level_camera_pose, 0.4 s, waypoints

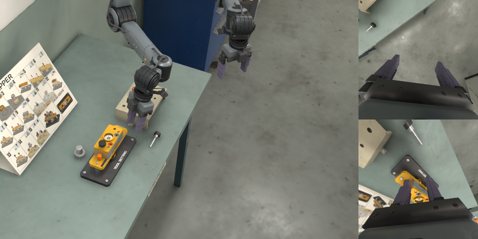R -53 1317 1245, -18 97 -15, 62 0 -79, 40. L 298 1168 1405, 0 100 0, 88 0 47, 94. Base. Camera 1461, 6 72 70, 100 -8 0
R487829561482597485562500421040 L574792601500600500588500547094 B500500500

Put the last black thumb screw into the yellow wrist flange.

R506842578482592466589500455040
